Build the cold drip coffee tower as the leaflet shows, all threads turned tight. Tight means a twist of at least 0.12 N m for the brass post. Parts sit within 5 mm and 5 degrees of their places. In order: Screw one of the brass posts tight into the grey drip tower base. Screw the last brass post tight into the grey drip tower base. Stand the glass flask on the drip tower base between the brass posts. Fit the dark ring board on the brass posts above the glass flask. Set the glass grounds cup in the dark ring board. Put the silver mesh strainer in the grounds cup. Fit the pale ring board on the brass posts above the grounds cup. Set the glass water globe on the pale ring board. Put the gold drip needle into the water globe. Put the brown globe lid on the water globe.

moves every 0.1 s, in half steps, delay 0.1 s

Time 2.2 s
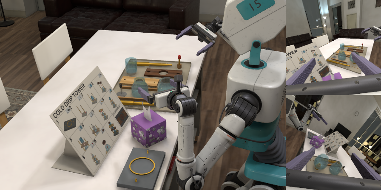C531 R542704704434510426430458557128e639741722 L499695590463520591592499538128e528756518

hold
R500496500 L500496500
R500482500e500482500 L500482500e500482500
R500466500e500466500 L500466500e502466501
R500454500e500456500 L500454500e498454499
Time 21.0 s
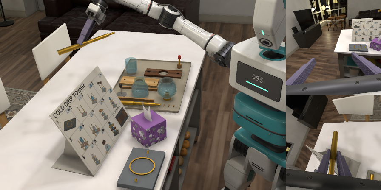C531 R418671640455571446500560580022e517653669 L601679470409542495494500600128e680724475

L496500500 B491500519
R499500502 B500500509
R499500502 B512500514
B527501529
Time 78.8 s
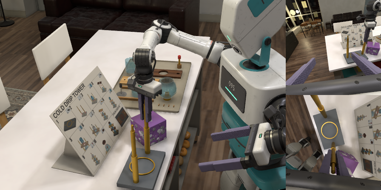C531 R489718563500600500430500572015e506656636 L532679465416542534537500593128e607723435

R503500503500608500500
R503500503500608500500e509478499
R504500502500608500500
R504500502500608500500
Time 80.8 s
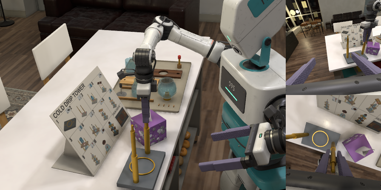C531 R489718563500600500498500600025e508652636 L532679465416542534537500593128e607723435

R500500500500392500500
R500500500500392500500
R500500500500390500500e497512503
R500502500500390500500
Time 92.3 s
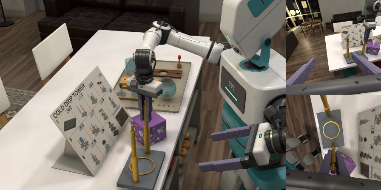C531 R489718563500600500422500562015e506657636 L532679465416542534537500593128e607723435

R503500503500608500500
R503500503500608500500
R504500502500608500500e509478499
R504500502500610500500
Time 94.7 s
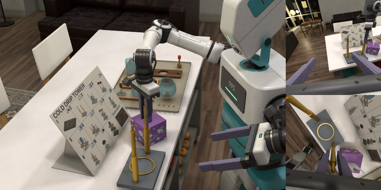C531 R489718563500600500437500577025e506656636 L532679465416542534537500593128e607723435

R500500500500394500500
R500500500500394500500
R500500500500394500500
R500500500500394500500
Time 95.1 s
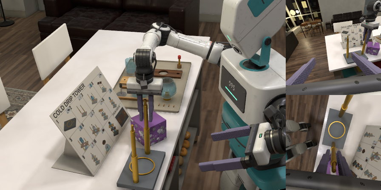C531 R489718563500600500400500507025e505660636 L532679465416542534537500593128e607723435

R500500500500394500500e498508499
R500502500500394500500
R500500500500396500500
R500500500500396500500
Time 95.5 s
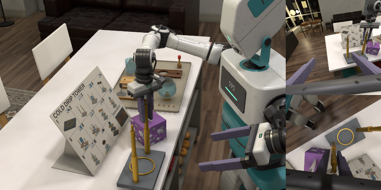C531 R489718563500600500420500441025e504663636 L532679465416542534537500593128e607723435

R500500500502394501500
R500500500502394501500
R501500498500394500500e498506499
R500500500500402500500
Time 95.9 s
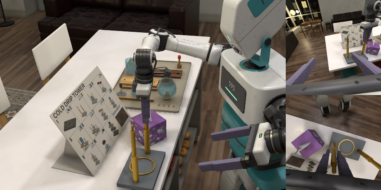C531 R489718563500600500497500400025e503666636 L532679465416542534537500593128e607723435

R499500502500438500500
hold
hold
hold
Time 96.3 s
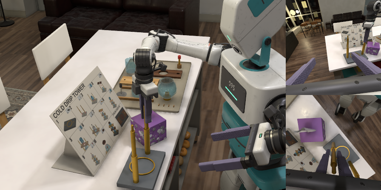C531 R489718563500600500543500410025e503667636 L532679465416542534537500593128e607723435

R501500498500500500475
hold
R500500500
hold
hold
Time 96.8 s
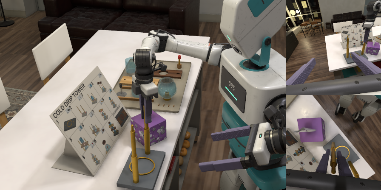C531 R489718563500600500543500410025e503667636 L532679465416542534537500593128e607723435

hold
hold
hold
R500500500500524500500
R500500500500564500500
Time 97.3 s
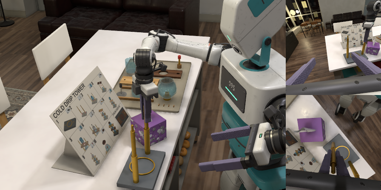C531 R489718563500600500543500410015e503667636 L532679465416542534537500593128e607723435

R499500502500590500500
R499500502500598500500
R499500502500600500500e504484502
R499500502500602500500
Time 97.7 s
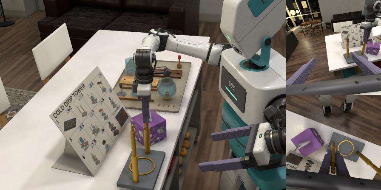C531 R489718563500600500485500401015e503665636 L532679465416542534537500593128e607723435

R499500502500602500500
R499500502500600500500
R501500503500600500500
R501500503500600500500e506482502
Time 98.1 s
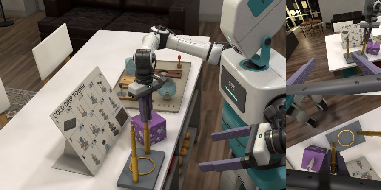C531 R489718563500600500420500440015e504663636 L532679465416542534537500593128e607723435

R501500503500600500500
R501500503500602500500
R501500503500602500500
R501500503500600500500
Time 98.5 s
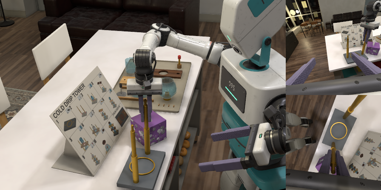C531 R489718563500600500401500512015e505659636 L532679465416542534537500593128e607723435

R503500503500600500500e507482503
R503500503500600500500
R503500503500602500500
R501500503500604500500
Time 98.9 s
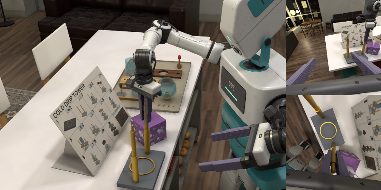C531 R489719563500600500436500577016e506656636 L532679465416542534537500593128e607723435

R500500500500580500500
R497500501500538500500
R497500501
hold
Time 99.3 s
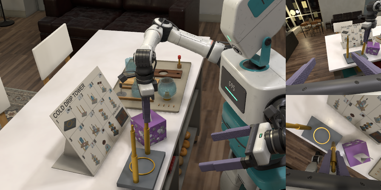C531 R489719563500600500485500599016e507654636 L532679465416542534537500593128e607723435

R497500501500502500500
R497500501500502500524
hold
hold
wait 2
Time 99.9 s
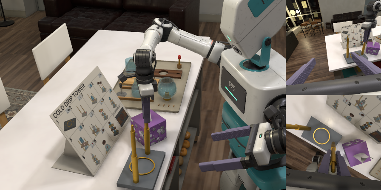C531 R489719563500600500486500599030e507654636 L532679465416542534537500593128e607723435

hold
R514496502
R537490504
R553484518497498501540
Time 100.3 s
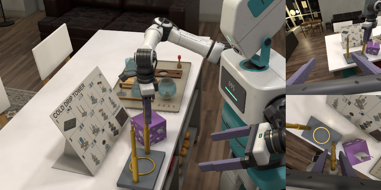C531 R491718564500600500486500599039e507654637 L532679465416542534537500593128e607723435

R561480540494494504500e527486561
R555476566489490506500
R543478585484488507500
R532480595481486509500
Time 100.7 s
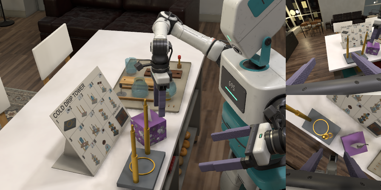C531 R503713574496600493481506598080e513652650 L532679465416542534537500593128e607723435

R524480599480486511500
R514482603481488516500
R500486604480490522500
R483494605483496525500
